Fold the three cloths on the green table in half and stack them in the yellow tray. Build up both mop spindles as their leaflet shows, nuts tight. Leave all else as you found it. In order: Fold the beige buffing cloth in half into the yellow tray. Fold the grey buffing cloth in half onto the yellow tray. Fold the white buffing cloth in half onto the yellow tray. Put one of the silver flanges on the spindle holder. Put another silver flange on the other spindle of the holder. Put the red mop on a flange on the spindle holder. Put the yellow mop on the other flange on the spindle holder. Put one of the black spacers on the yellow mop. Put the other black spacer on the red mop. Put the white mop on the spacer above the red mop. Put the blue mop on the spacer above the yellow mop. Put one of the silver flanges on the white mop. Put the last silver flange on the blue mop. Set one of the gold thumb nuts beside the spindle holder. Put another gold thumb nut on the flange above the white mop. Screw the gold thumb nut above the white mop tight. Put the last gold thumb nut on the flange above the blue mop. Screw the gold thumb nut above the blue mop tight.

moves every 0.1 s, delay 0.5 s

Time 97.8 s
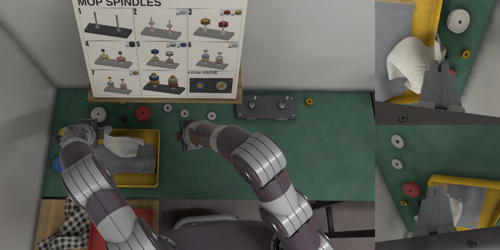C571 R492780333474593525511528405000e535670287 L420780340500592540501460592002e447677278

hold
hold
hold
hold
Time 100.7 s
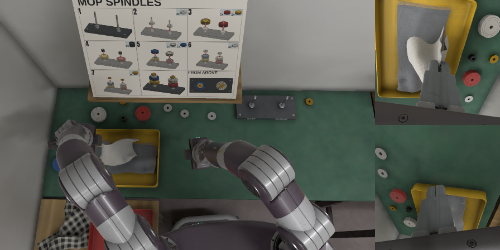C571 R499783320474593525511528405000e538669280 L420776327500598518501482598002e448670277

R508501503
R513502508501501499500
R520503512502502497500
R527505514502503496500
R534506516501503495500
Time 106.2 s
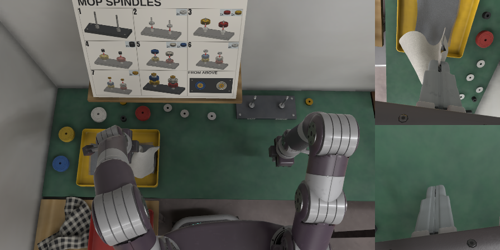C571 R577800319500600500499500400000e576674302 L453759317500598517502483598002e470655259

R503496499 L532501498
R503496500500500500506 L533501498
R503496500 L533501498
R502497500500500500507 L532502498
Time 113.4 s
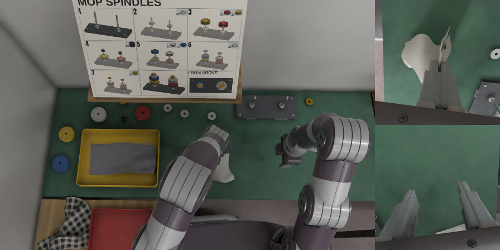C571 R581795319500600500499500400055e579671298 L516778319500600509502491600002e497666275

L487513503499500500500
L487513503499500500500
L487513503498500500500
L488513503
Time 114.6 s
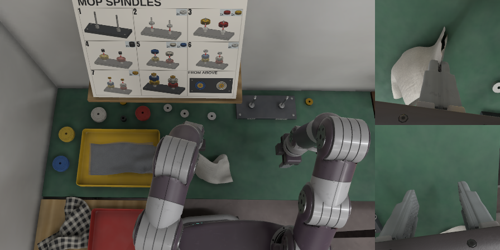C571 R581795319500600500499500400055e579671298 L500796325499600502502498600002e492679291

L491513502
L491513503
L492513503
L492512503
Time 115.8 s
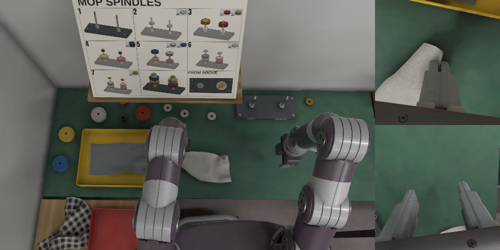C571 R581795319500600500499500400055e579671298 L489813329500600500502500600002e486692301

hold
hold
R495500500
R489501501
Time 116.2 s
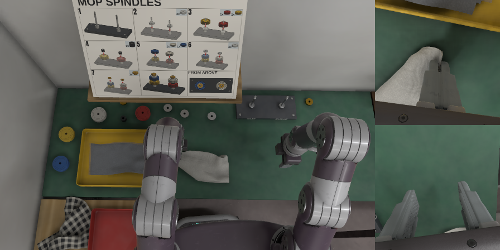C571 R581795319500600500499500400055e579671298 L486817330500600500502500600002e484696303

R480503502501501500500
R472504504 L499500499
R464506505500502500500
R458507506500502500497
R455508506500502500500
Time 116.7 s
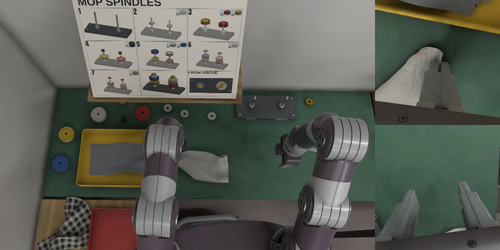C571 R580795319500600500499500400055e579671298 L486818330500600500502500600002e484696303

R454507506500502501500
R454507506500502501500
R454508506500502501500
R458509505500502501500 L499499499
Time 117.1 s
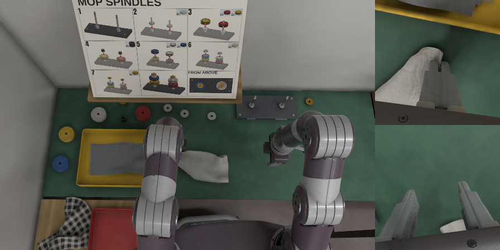C571 R567797322501600500496500400055e567674301 L486818330499600500502500600002e484696303

R463511504500502501500 L498499500
R471513503 L497499500
R478515502501501501500 L495499501
R486515500 L495499501
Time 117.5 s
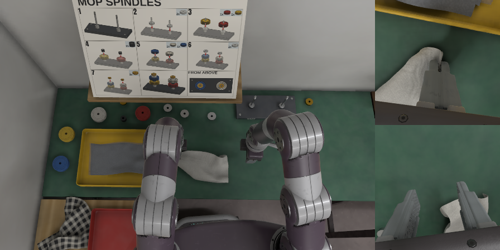C571 R548801325501600500494500400052e553678302 L486818330500600500502500600002e484696303

R492513499 L495499501
R496509499 L496499500
R497506500 L497499500
hold
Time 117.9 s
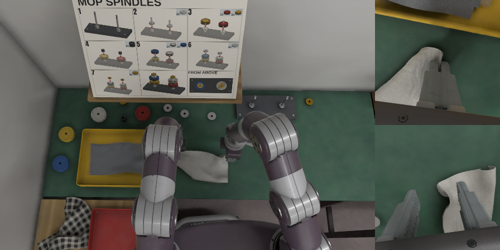C571 R535805326501600499492499400052e546683303 L485818331500600500502500600002e483696303

R500500499
hold
hold
hold
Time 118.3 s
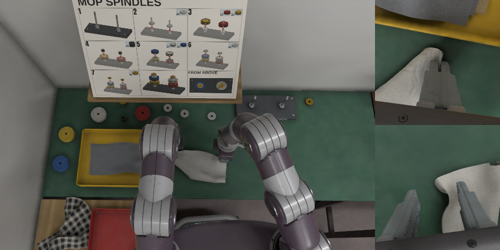C571 R530811326500600500491500400052e542688305 L483818331500600500502500600002e481697303

hold
L501499499
R501499500 L502499499
hold
hold
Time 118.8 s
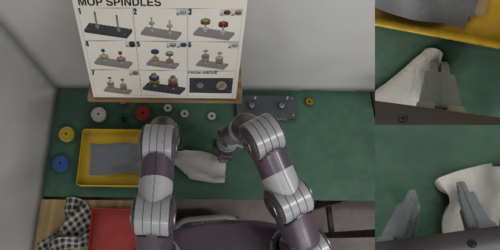C571 R530812327500600500491500400052e542689305 L482818331500600500502500600002e481697303

hold
R500500498500498500497
R499501497500496500500
R497503497500492500500
R496504496500489500500
R495505496500486500500
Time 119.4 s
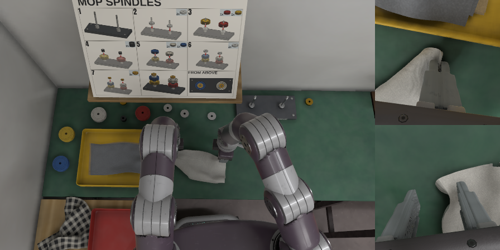C571 R530812327500600500491500400052e542689305 L483818331500600500502500600002e482697303

R495506496500486500495
R495506496500488500500
R497507497500491500500
R499508498500495501500
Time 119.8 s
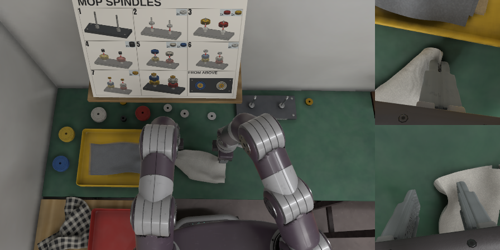C571 R529813326500600500499500400050e541690305 L483818331500600500502500600002e482697303

R500509498
R500508499
R500508499
R500506499
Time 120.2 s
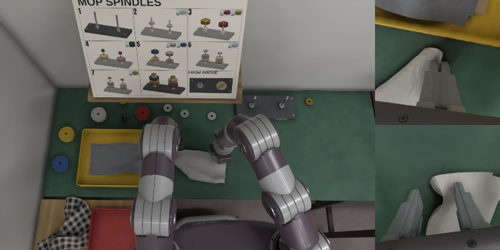C571 R527815325500600500516500401044e539691305 L483818331500600500502500600002e482697303

R500503499
hold
hold
hold
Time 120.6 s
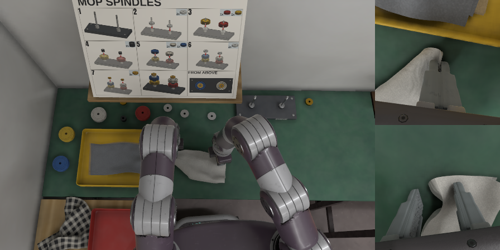C571 R527819324500600500521500402044e538696307 L483818331500600500502500600002e482697303

hold
R501500500
R501501500
R500501499
R500501499
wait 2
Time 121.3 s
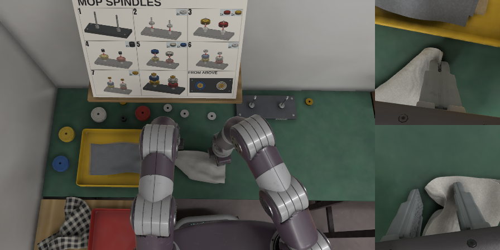C571 R527821324499600500520500402044e538696307 L483818331500600500502500600002e482697303

hold
R500501499500500500496
hold
hold
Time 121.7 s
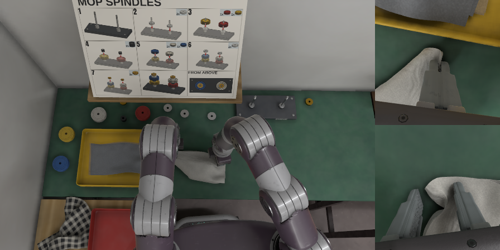C571 R527821324499600500520500402044e537697307 L483818331500600500502500600002e482697303

hold
R500500499501500500496
hold
R500500499500500500495
hold
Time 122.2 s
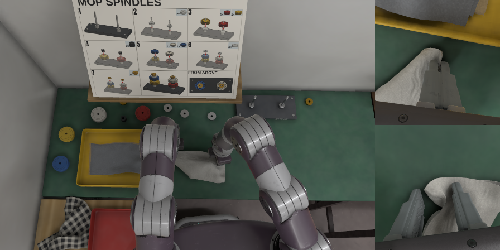C571 R527822324499600499520499402040e537697307 L483818331500600500502500600002e482697303

R501500500500500500494
hold
hold
R500501499
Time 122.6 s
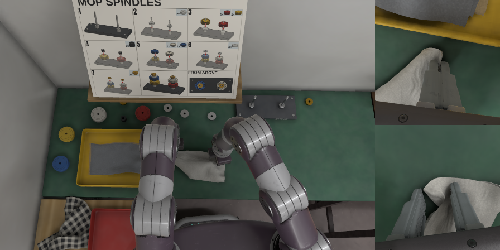C571 R527822324500600500521500402031e537697307 L483818331500600500502500600002e482697303

R500501499501500500496
hold
R500500500500500500496
hold
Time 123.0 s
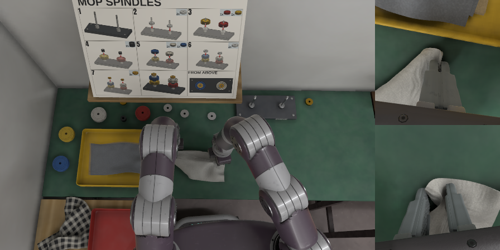C571 R527822324500600499521499402025e537697307 L483818331500600500502500600002e482697303

R500500500500500500495
hold
R501501499501500500496
hold
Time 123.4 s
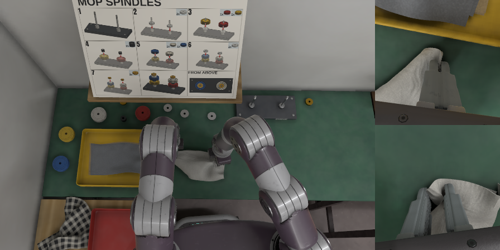C571 R527822324500600500521500402018e537697307 L483818331500600500502500600002e482697303

R501500499500500500500
hold
hold
hold
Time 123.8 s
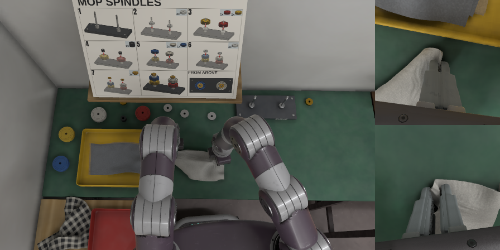C571 R527822325500600500521500402010e537697307 L483818331500600500502500600002e482697303

hold
hold
R501499499500500500495
R501499499500500500495
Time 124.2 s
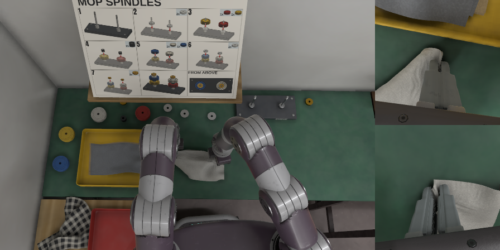C571 R527822325500600500521500402009e537697307 L483818331500600500502500600002e482697303

hold
hold
hold
hold
R500500499
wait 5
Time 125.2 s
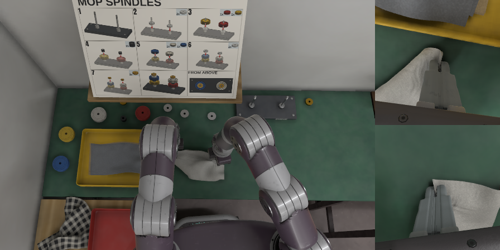C571 R527822324500600500521500402002e537697307 L483818331500600500502500600002e482697303

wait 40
R500498499500501500500 L500498499
R501496499500502500500 L500497499
R501493499500504500500 L500495498500501500500
R501490499500506500500 L500493498500502500500
R501488499501507500500 L500491497500503500500
R501486499501508500500 L500490497500503500500
R501485499500509500500 L500489497500502500500
R501485499500509500500 L500489497500502500500
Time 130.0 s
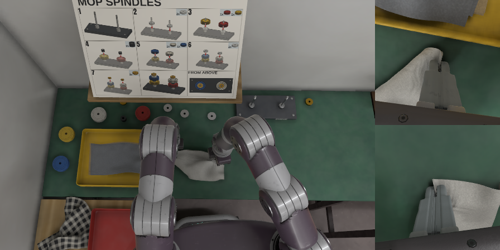C571 R527821324500600500519500402002e537697307 L483817331500600500502500600002e482696303

R502486498500509500500 L500489497500503500500
R501486498500508500500 L500489497500503500500
R501485499500507499500 L500488497500502500500
R501484499500506499500 L500487496
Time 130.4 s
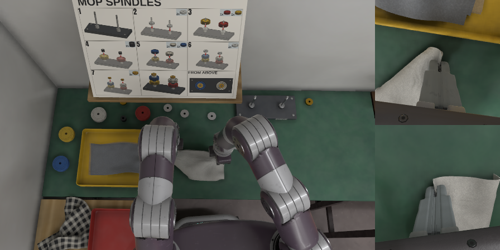C571 R527817324500600500510500400002e538693306 L483814331500600500505500600002e481693302

R501482499500504500500 L500484497
R501481499 L500482496
R501480499500499500500 L500480496500499500500
R501479500500498500500 L500479496500498500500
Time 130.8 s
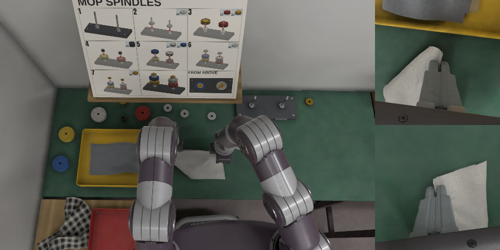C571 R528810324500600500496500400002e540686303 L482809330500600500509500600002e481688299

R500479500500498500500 L501479496500498500500
R500479499500498500500 L501479496499498500500
R501479499500498500500 L501479496499498500500
R501479499500498500500 L500479496500498500500
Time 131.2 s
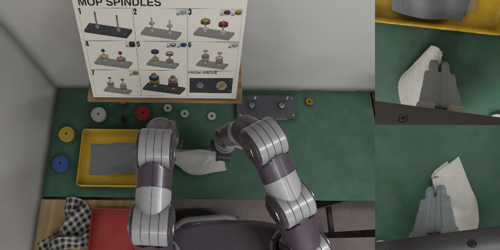C571 R528804324500600500491500400002e541682300 L482804328500600500510500600002e481684296

R500479499500498500500 L500479496500498500500
R500479499500498500500 L500479496500498500500
R501481499499498499500 L500481497500498500500
R501484499499498499500 L501484497499498500500
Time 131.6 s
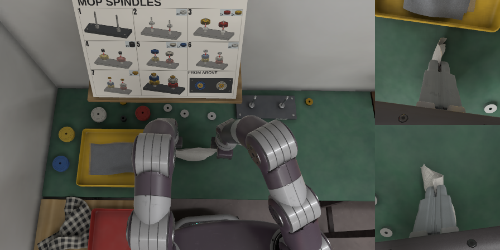C571 R528795324500600501494501400002e544675296 L482795327500600500507500600002e481678291

R500489500500499500500 L501489498
R500493500 L501493498500499500500
R501496499 L500496498
hold
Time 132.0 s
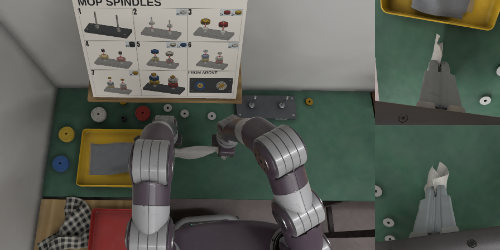C571 R528786324500600501497501400002e546670291 L482786326500600500504500600002e480672286

hold
hold
hold
hold
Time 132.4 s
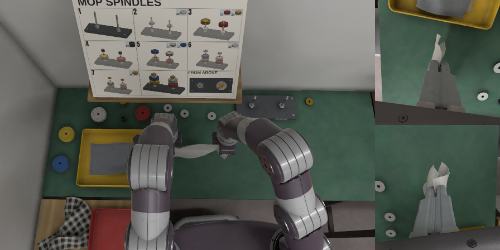C571 R528782324500600500498500400002e548667289 L482781325500600500502500600002e480669283

hold
hold
hold
hold
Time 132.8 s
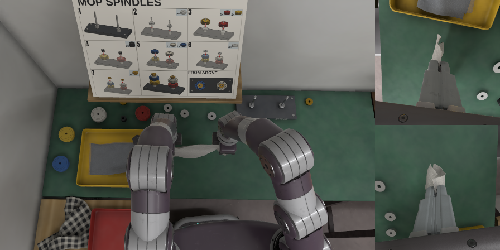C571 R528781324500600500498500400002e548667288 L482781325500600500501500600002e480669283

hold
hold
hold
hold
